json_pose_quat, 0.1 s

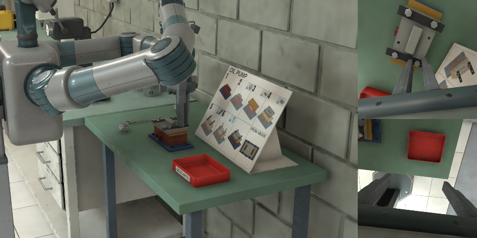R 428 -282 280, 0 0 -100, 0 -100 0, 128. L 580 -35 90, 0 0 -100, 85 53 0, 21. Camera -258 -1834 756, 40 86 -31, 91 -42 0
{"right": {"position": [0.428, -0.282, 0.280], "rotation": [0.001, -1.000, 0.000, 0.001], "gripper": 0.128}, "left": {"position": [0.580, -0.035, 0.090], "rotation": [0.000, -0.485, -0.875, 0.001], "gripper": 0.021}}

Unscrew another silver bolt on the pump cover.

{"right": {"rotation": [0.000, -1.000, 0.000, 0.001]}, "left": {"rotation": [0.000, -0.484, -0.875, 0.001], "gripper": 0.000}}
